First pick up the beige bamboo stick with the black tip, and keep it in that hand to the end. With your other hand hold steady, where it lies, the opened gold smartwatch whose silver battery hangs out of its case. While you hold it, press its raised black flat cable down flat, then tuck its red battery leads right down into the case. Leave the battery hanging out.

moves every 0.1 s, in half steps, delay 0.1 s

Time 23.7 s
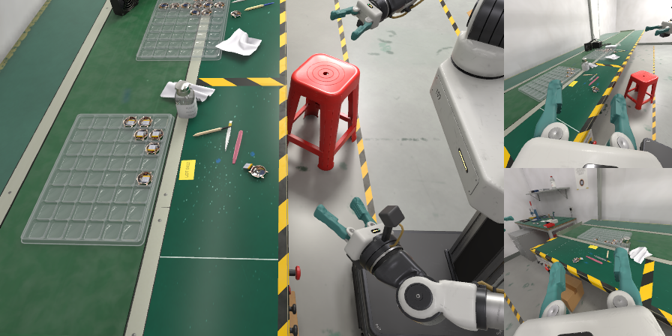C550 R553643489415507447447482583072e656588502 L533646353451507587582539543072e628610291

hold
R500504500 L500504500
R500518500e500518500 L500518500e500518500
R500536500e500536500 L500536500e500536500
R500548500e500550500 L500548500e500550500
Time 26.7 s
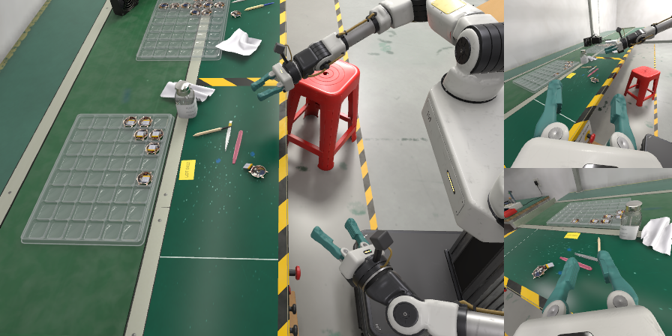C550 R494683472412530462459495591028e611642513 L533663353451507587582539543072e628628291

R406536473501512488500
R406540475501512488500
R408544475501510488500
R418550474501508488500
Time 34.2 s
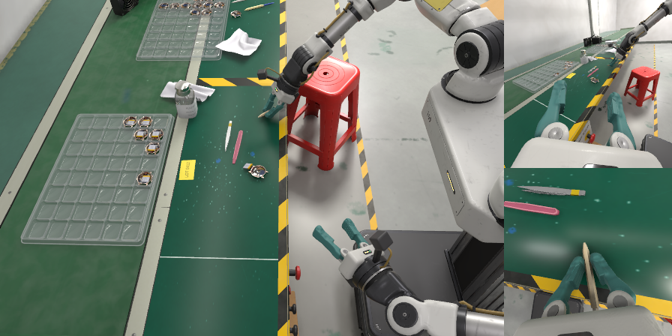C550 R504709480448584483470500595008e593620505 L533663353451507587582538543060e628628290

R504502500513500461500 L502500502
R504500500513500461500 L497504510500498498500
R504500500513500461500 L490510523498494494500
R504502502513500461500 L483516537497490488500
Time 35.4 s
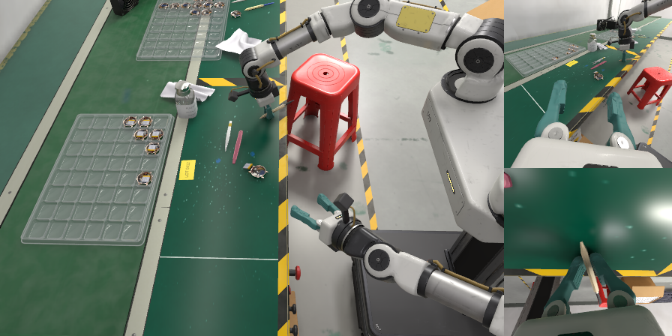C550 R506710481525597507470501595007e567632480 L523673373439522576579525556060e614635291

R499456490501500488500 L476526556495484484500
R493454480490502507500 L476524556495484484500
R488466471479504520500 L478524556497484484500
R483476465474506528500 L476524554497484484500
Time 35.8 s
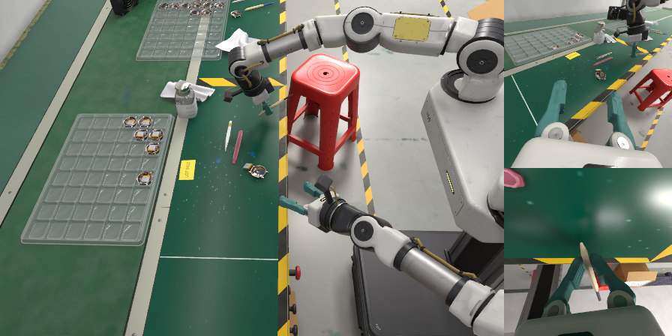C550 R505704478534594508470503595007e564634473 L517679384434532568575518564060e603642294

R481476461472506532500 L476526554495484484500
R481476461472506532500 L476526554495484484500
R481476461472506530500 L476526556495484484500
R481476463472508530500 L476526554495486484500
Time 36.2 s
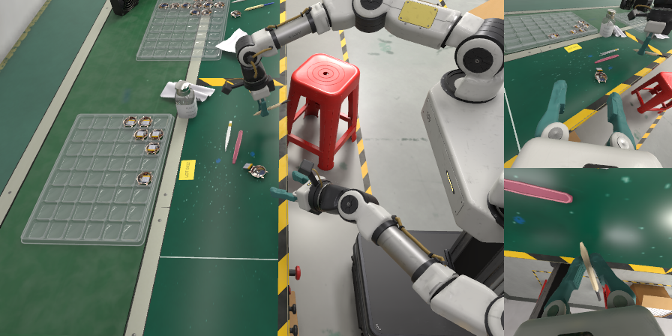C550 R502700471515598490472514595007e570626483 L512684395432541560570512571060e591650301

R479474463472508532500 L476524554497484484500
R479474463472506532500 L476524554497484484500
R481474461472506532500 L476526556497484484500
R481474463472506530500 L478528552495486484500
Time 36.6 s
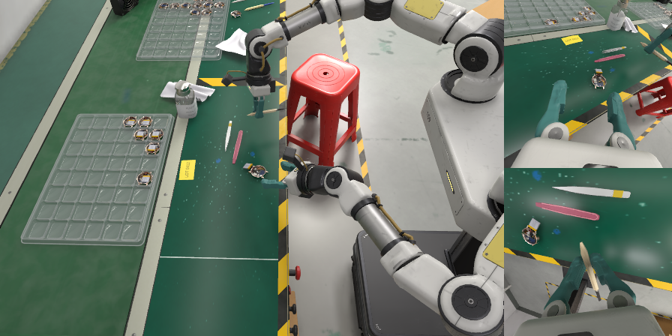C550 R497695463494596472472525593007e576624491 L506690407431550552563506577060e580656311

R481474463472506532500 L478528552495486486500
R481474463472506532500 L479530548495486486500
R481474463472506532500 L483530543497488488500
R481474463474506530500 L487528535497490490500
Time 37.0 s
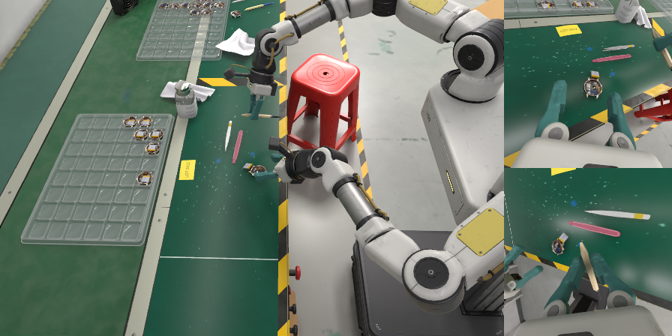C550 R493690456473586456469535588007e582625497 L501696417433559544556502583060e570658324

R484476467476504528500 L488522527499492492500
R488480475482504521500 L491516519500494494500
R493486482487504515500 L495510510500496498500
L498502504
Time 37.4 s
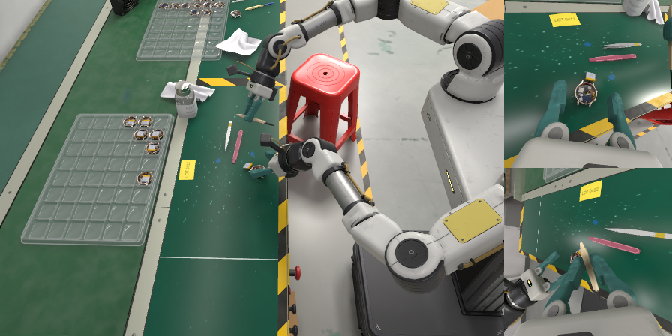C550 R490686450457572445464543583007e585630501 L499701423434564539551500586060e566660332

R500496496 L500498500500498500500
hold
hold
hold
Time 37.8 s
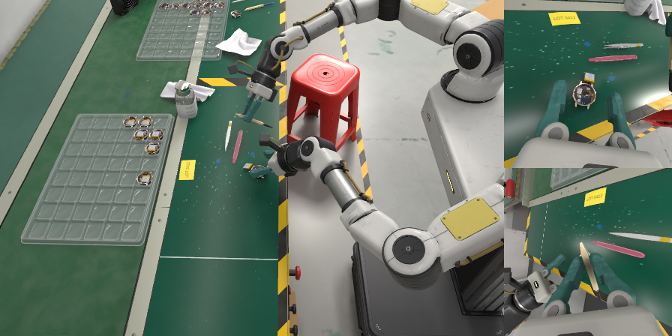C550 R489685449455569443464544582007e586631501 L498702424434564538550500587060e566660333

hold
hold
R502498496 L504496498
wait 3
R497498488493502509500 L498508500
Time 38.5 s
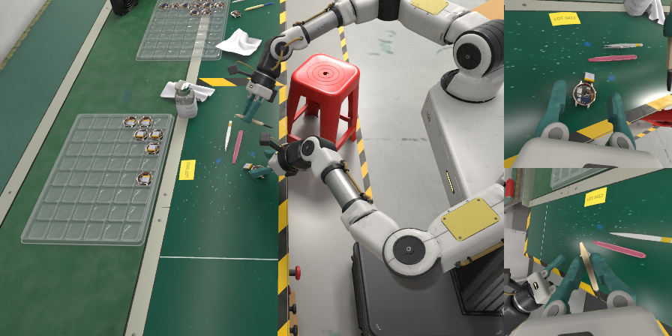C550 R489685449455569443464544582007e586631501 L498702424434564538550500587060e566660333

R490498475485504517500 L494518502
R485496463480506524500 L492526505
R483496459478506528500 L492526505
R481496457476508530500 L496524504
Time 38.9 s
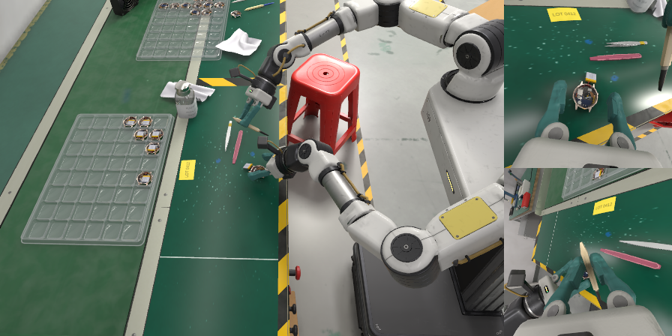C550 R487685443446557438461548579007e587636502 L497706425434564538550500586060e566661335

R481494457476508532500 L498520502500502500477
R481492455474508532500 L500512500
R483494457474508532500 L500504498500500500500
R483498459476508530500
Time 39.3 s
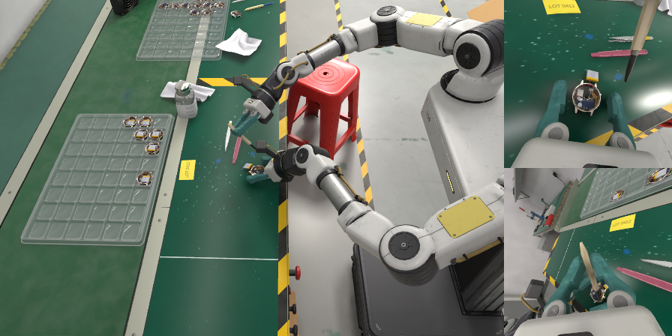C550 R482684435433534434454552572007e588651500 L496709425434564539551500586057e566662336

R485502463480508526500 L502498500
R494514474485506517500 L502498500500500500494
R501524484493504509500
R504520494
